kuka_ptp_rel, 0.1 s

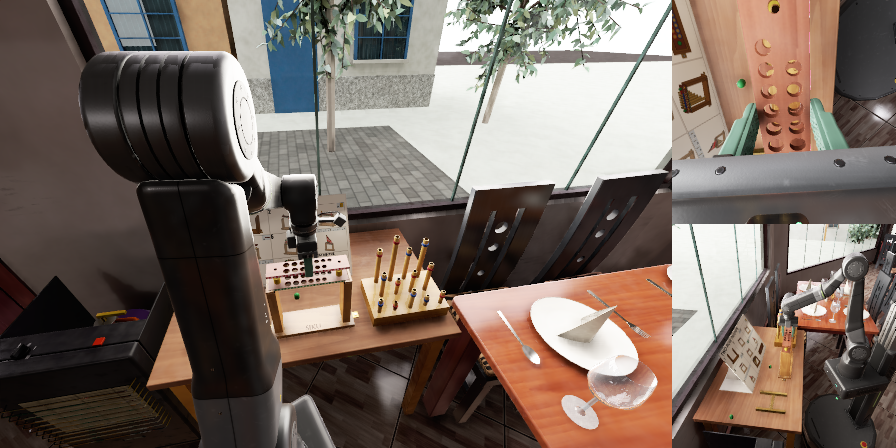R joints 27 23 98 0 59 -96, 391 -242 255, 0 0 -100, -94 35 0, 48. Torso joints 428. Base. Camera -94 -46 766, 70 -41 -59, -51 -86 0

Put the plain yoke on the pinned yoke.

PTP_REL {A1 0.00, A2 -0.05, A3 0.23, A4 -0.02, A5 -0.41, A6 0.25}
GRIP(38.1)
